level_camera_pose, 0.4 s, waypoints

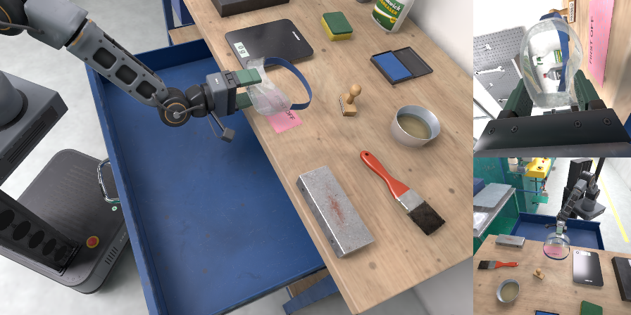R 63 558 520, 94 0 34, 0 100 1, 63. Camera 793, 4 86 51, 100 -5 0
R516639380594500534500600501063

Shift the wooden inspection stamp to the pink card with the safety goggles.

R538621383599506511494600499061
